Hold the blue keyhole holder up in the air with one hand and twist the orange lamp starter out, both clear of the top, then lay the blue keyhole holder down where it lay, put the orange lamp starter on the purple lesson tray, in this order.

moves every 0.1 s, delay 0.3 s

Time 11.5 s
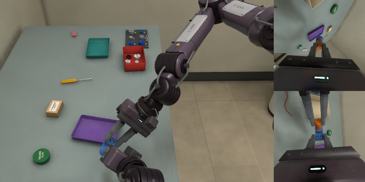C542 R481667378431568474429431509029e564603465 L482665368458552574426432506020e573653278

hold
L501498499499501501500
L502498499497503503500
L502498499496505504500
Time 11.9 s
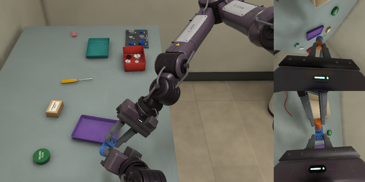C542 R481667379431568474429431509029e564603465 L482665368457551574424435500020e573654278

L502498499499501501500
L501499499503497497500
L501499499501499499500
L501499500498502503500
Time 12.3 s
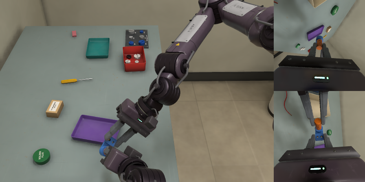C542 R481667379431568475429430509029e564603464 L482665368458552575427432506020e572653277

L501499500500500501500
L501499499503497497500
L501498499501498499500
L501498500499501501500
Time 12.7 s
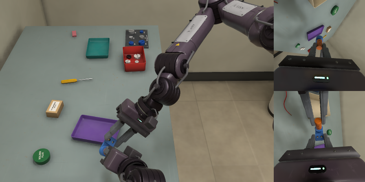C542 R481667379431568475429430509029e564603464 L482665368458552574426433505020e572653277

hold
L501499499500501501500
hold
hold
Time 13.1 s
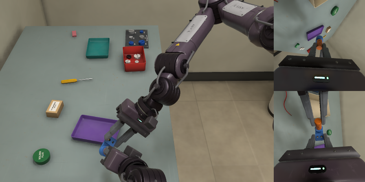C542 R481667379431567475429430509029e564603464 L482665368458552574425434503020e572653278

L505495496
L508491493
L513487488
R500500502499500500500 L515484486500501501500
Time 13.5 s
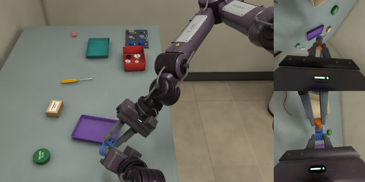C542 R481667379431567475429430509029e564603465 L482665368458551575426433504020e573653277

R497507518496501497500 L511488493499504506500
R495514536492503494500 L505496502498508512500
R497515546489503492500 L503499507497511515500
R500513548487504490500 L502499506497511516500
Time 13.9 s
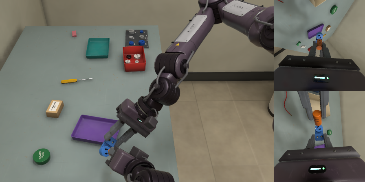C542 R481668380431568474428431510029e566601465 L487659363457551575427432504020e575654273

R502511548487504489500 L502499505498510516500
R502510547487504489500 L503499505498510515500
R501510547486504490500 L503499505498510515500
R502511548487504490500 L503500505498511516500
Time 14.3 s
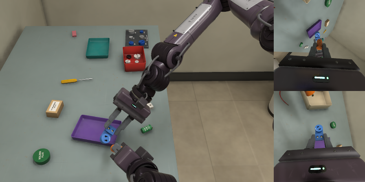C542 R479675400439572465421445526029e574589469 L488659366459545579446418518020e575654270

R502510548487504490500 L503500506498511516500e496497500
R502510547487504489500 L503499506498510515500
R502510547487504489500 L504499506498510515500
R502510546487504490500 L503500505497510515500
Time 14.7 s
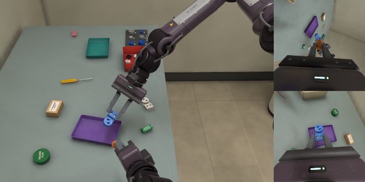C542 R480680422448572454415465540029e577585469 L488659369462538584470409528020e574653268

R501512544487504490500 L503500505497510515500
R501516541488504491500 L503500505497511515500
R501525526493503494500 L503500505498511515500
R501532510497501498500 L504500505498510515500
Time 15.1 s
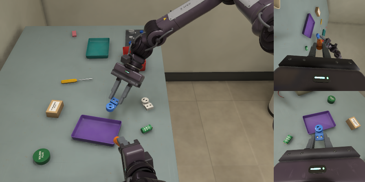C542 R480685443457570443414488550029e573591468 L489659372467534588497406534020e572651267

R502528501 L505500505498510516500
R502519500500500500517e490513493 L504499504498510515500
R502508499 L503499502499506509500
R501501499
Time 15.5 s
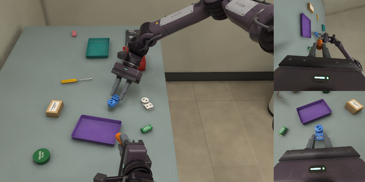C542 R480697453460566437415500553029e567604465 L490659374474530592524410536020e568648266

hold
hold
hold
R501497499 L501499500499501501500
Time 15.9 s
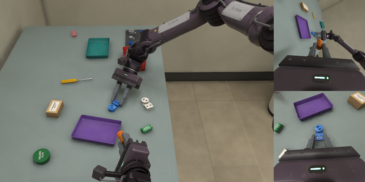C542 R480700453460566437415500553038e566604465 L491659375478529593537414535020e566647266

R503491501 L502500502499504506500
R505484504 L504500504498508511500
R506479506 L504500504498510514500
R506475505 L504499505498510515500
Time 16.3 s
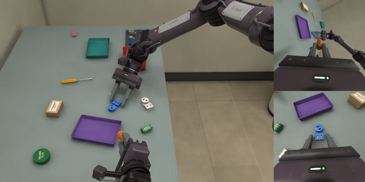C542 R480700453460566437415500553046e566603465 L491659376479529593538415535020e565646266

R506471501 L503500504497509514500
R507469496500499501496 L503501504497509514500
R508474486499497502500 L504501504498510514500
R510480475499495503500 L504500504498510514500
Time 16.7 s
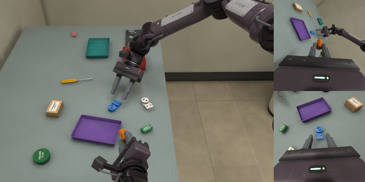C542 R482691455460567437415500553046e571596468 L492660378486529595560426531020e561642266

R510485470498494503500 L503500505498510514500
R511487469498495503500 L504500505497510514500
R511487468498495503500 L504501504497509514500
R511487468498494504500 L504501504498509515500
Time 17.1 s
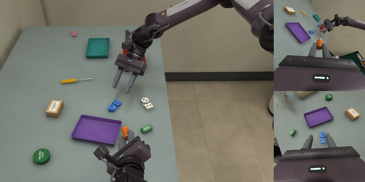C542 R485680448461565434413497549042e576588469 L493661380494530595578442523020e556637267

R511487468498494504500 L503501504498510515500
R511487468498494503500 L503500504497510514500
R510487469499494503500 L503501504497510514500
R510487468499494504500 L504501504498510514500
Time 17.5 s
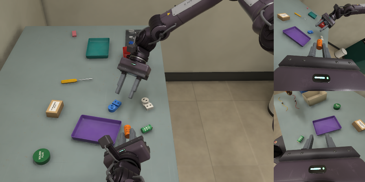C542 R489675434464561429409494542042e579583469 L494661383501533594592462512020e551631269

R510487468498495503500 L504501504498509514500
R511487468498495503500 L503501504498509514500
R511487469498494503500 L503501504498510514500
R511488469498494503500 L503501504497510514500e492487513
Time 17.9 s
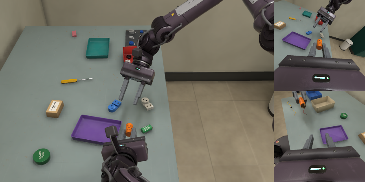C542 R493670421467558425406490534042e581580469 L495662385508538592598483499020e547625272

R511488469498495504500 L503501504497509515500
R510488471498495504500 L503501504498509514500
R507492481 L503500501499506508500
hold
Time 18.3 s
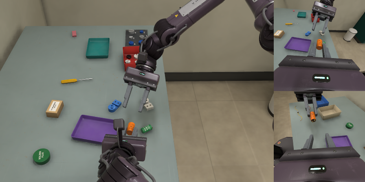C542 R497665407471554421404487526042e582578469 L495663387512543589599504484020e544620275

R501499499
hold
R501499498
R498501488500499500500
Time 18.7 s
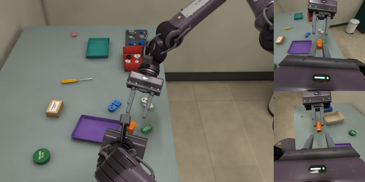C542 R499663401472552419404485523042e582578469 L496663388514546588596513477020e543618277

R496502478
R495503476
R496502481
R499500489
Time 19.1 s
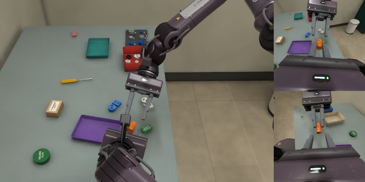C542 R498663396473552419404485522042e580581469 L496663388514546588596513477020e543618277

hold
hold
R501499500499500500460
R501499500499500500460
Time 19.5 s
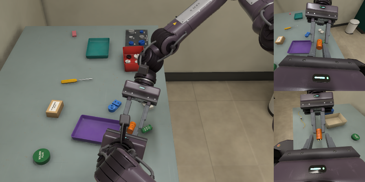C542 R496664391473552419404485522042e578584469 L496663388514546588597513477020e543618276

R501500499500500500460
hold
R502499499500500500460
hold
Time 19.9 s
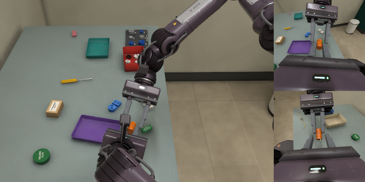C542 R496664391473552419404486522040e578584469 L496664388514546588597513477020e543618276

hold
hold
L501499499500500500516
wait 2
L502499499
hold
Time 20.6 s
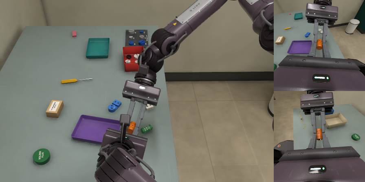C542 R497664391473552419404486522020e578584469 L496663388514546588597513477020e543618277

hold
R501499501 L501499498
R499503512501502499500 L500497493
R495506523502504498500 L499495486
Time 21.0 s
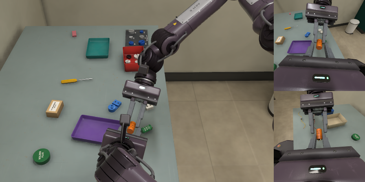C542 R497664391473552419404486522020e578584469 L496663388514546588597513477036e543618277

R482508527503509496500 L498491479
R470510525504513494500 L498489475
R464511524505515493500 L497487474
R463513524505515492500 L497487476
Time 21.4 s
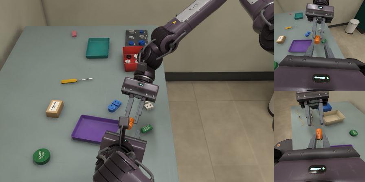C542 R492667400469555422405488529020e578584469 L495662383514546588597513478036e543617272

R464517526505515493500 L499492485
R466523528505515493500 L501497495
R469529528505515493500
R474530525505513495500
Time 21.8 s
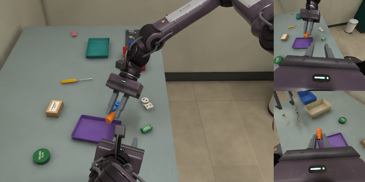C542 R476673411460564434413496549020e572592468 L493657373514546588597513478036e544615265

R486519515503507497500
R497506504
hold
hold
